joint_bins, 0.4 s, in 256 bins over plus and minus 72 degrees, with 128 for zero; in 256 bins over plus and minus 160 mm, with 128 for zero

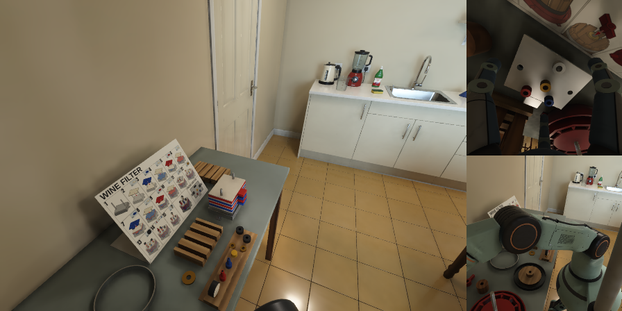R joints -47 57 57 -5 63 140, 441 489 923, 0 0 -100, 0 -100 0, 142, tips 0 -82 147, 72 41 147, -71 41 147. Torso joints 304. Base. Head -66 32. Camera 7 129 1578, 35 -77 -53, -91 -41 0

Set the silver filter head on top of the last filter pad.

128 132 128 128 124 128 255 128 128 128 128 128 128 128 128 128 128 128 128 128 128 128
